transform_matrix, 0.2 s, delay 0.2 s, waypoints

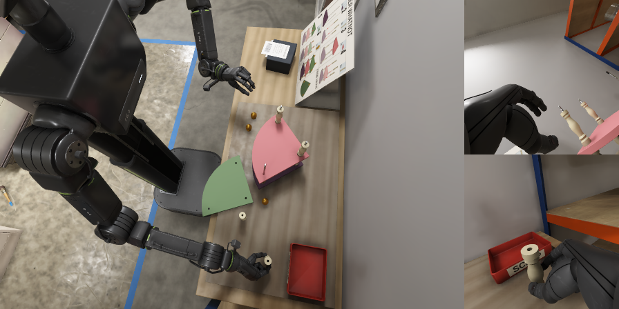R 544 -367 65, 61 46 -64, 61 -79 1, 8, tips 14 24 104, 14 52 105, 5 37 52, -9 36 47, -18 35 43. L 403 189 212, 82 -43 -37, -33 17 -93, 40, tips 13 -13 105, 20 -66 105, 5 -66 106, -9 -34 55, -18 -33 50. Base. Camera 491 -308 941, -14 32 -94, 98 17 -8
right matrix: 0.506 0.608 0.612 0.544 0.396 -0.794 0.461 -0.367 0.766 0.009 -0.643 0.065; gripper: 0.008; thumb: 0.014 0.024 0.104; index: 0.014 0.052 0.105; middle: 0.005 0.037 0.052; ring: -0.009 0.036 0.047; little: -0.018 0.035 0.043
left matrix: -0.462 -0.332 0.823 0.403 -0.887 0.172 -0.428 0.189 0.000 -0.927 -0.374 0.212; gripper: 0.040; thumb: 0.013 -0.013 0.105; index: 0.020 -0.066 0.105; middle: 0.005 -0.066 0.106; ring: -0.009 -0.034 0.055; little: -0.018 -0.033 0.050
base: 0.000 0.000 0.000

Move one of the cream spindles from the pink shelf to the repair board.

right matrix: 0.503 0.614 0.608 0.544 0.401 -0.789 0.465 -0.367 0.765 0.010 -0.644 0.055; gripper: 0.000; thumb: 0.015 0.035 0.101; index: 0.015 0.044 0.102; ring: -0.009 0.036 0.046; little: -0.018 0.034 0.043
left matrix: -0.461 -0.332 0.823 0.403 -0.887 0.172 -0.428 0.189 0.001 -0.928 -0.373 0.213; middle: 0.005 -0.065 0.106; little: -0.018 -0.033 0.049
base: 0.000 -0.001 0.000
